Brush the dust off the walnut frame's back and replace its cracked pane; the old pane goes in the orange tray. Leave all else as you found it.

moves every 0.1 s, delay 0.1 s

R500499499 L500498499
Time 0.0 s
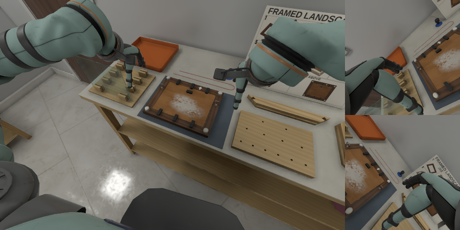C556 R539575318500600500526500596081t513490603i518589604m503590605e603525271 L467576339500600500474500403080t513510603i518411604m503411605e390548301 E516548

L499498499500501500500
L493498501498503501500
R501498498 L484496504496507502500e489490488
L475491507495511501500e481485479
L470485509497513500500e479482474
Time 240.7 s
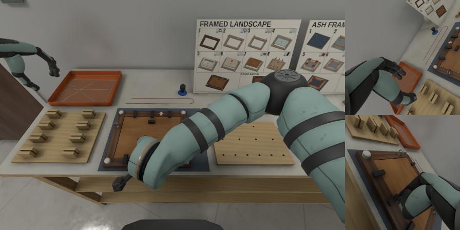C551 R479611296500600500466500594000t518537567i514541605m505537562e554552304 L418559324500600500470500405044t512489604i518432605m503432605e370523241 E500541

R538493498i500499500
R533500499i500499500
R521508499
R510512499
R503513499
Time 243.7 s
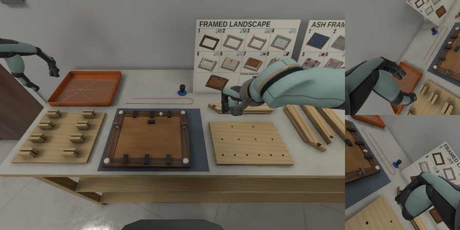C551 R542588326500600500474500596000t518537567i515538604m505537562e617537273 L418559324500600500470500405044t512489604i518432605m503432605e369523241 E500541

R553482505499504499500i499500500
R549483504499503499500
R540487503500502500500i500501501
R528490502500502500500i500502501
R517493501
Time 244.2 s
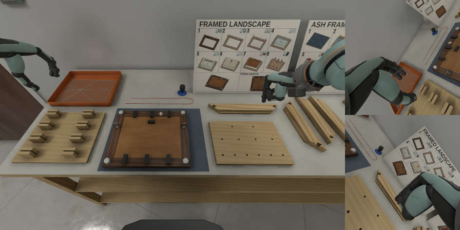C551 R568580329500600500479500598000t518537567i515538604m505537562e626531252 L418559324500600500470500405044t512489604i518432605m503432605e369523241 E500541

R507497500
hold
hold
hold
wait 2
R499499499
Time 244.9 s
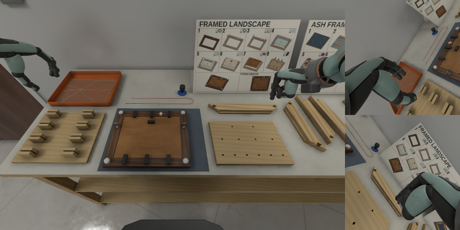C551 R574578329500600499480501598000t518537567i515540605m505537562e627530250 L418559324500600500470500405044t512489604i518432605m503432605e369523241 E500541

hold
R499499499
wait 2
Ri500501500
Rt499500507i499508502m500500504
Rt498493525i499524504m499504519
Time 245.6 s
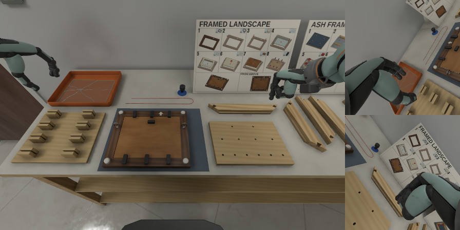C551 R573579329500600499480501598000t518537567i515540605m505537562e627530250 L418559324500600500470500405044t512489604i518432605m503432605e369523241 E500541

Rt496472535i499538502m498523536
Rt496457527i503540498m499543536
Rt497462512i503528496m499543522
Rt498476501i502516496m500528507
Rt499489498i502507498m500516500
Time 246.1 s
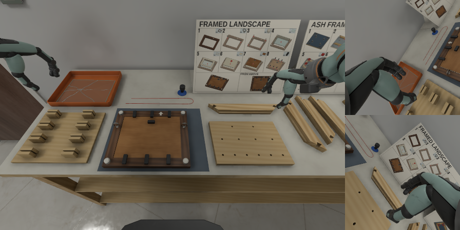C551 R573579329500600499480501598065t513500605i516582606m503574605e627530250 L418559324500600500470500405044t512489604i518432605m503432605e369523241 E500541

hold
hold
Rt500499500
hold
hold
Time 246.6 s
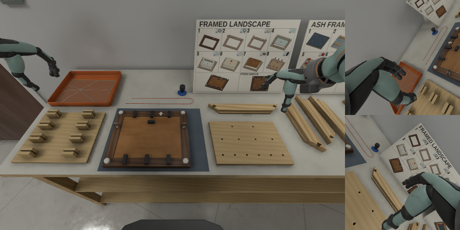C551 R573579329500600499480501598081t512489603i518589604m503590605e627530250 L418559324500600500470500405044t512489604i518432605m503432605e369523241 E500541

hold
hold
hold
hold
hold
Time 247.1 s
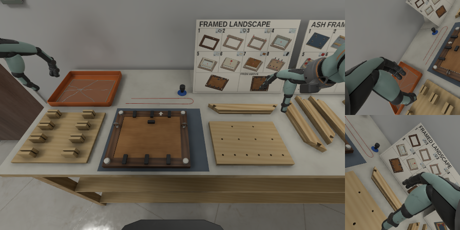C551 R573579329500600499480501598081t512489603i518589604m503590605e627530250 L418559324500600500470500405044t512489604i518432605m503432605e369523241 E500541

hold
hold
hold
hold
hold
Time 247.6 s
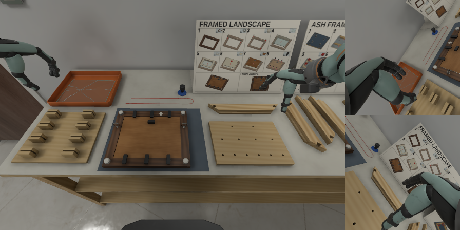C551 R573579329500600499480501598081t512489603i518589604m503590605e627530250 L418559324500600500470500405044t512489604i518432605m503432605e369523241 E500541

done
